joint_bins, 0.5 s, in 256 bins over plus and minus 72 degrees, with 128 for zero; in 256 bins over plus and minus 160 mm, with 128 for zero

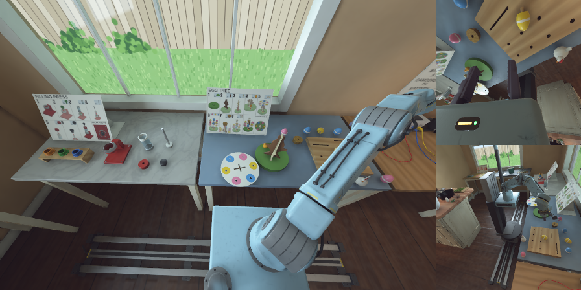R joints 42 60 -26 47 -116 -93 -4, 531 -512 254, 19 12 -97, -51 -83 -20, 52. Torso joints 577. Base. Head 2 53. Camera 15 186 776, 61 2 -80, 4 -100 0

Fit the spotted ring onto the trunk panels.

128 128 128 127 128 128 129 186 128 127 226 128 128 128
